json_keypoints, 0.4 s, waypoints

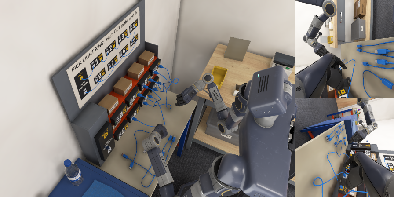R 445 -296 163, 67 1 -74, 0 100 1, 22, tips 15 21 124, 15 73 125, 7 44 74, -10 40 66, -21 39 60. L 476 -35 131, 57 -36 -74, 55 83 2, 17, tips 15 -24 124, 16 -70 126, 6 -43 74, -10 -40 66, -21 -39 59. Base. Camera 194 637 1280, 30 -58 -76, -89 -46 1
{"right": {"points": [364.5, -296.8, 251.6, 445.4, -316.6, 162.7, 445.2, -274.9, 163.1], "thumb": [15.2, 21.4, 124.1], "index": [15.2, 72.6, 125.1], "middle": [6.6, 43.8, 74.1], "ring": [-10.0, 40.1, 66.1], "little": [-21.1, 38.6, 59.9]}, "left": {"points": [407.8, 8.6, 219.2, 486.5, -19.3, 131.1, 465.9, -50.3, 130.4], "thumb": [14.7, -24.4, 124.0], "index": [15.5, -69.7, 125.6], "middle": [6.4, -43.5, 74.2], "ring": [-9.8, -40.3, 65.8], "little": [-21.4, -38.8, 59.4]}, "base": [0.0, 0.0, 0.000]}

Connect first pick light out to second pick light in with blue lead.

{"right": {"points": [364.1, -296.9, 251.7, 445.1, -316.8, 162.9, 444.9, -275.0, 163.2], "thumb": [15.7, 20.8, 124.0], "index": [15.3, 72.9, 125.2], "middle": [6.6, 44.0, 73.7], "ring": [-10.1, 40.2, 65.8], "little": [-20.8, 38.5, 59.9]}, "left": {"points": [415.6, 54.0, 200.3, 471.0, 1.1, 106.0, 439.0, -18.0, 105.3], "thumb": [14.4, -24.1, 124.0], "index": [15.5, -69.9, 125.5], "middle": [6.3, -43.7, 73.6], "ring": [-9.9, -40.0, 65.0], "little": [-21.1, -39.2, 59.2]}, "base": [-0.1, 0.0, 0.000]}
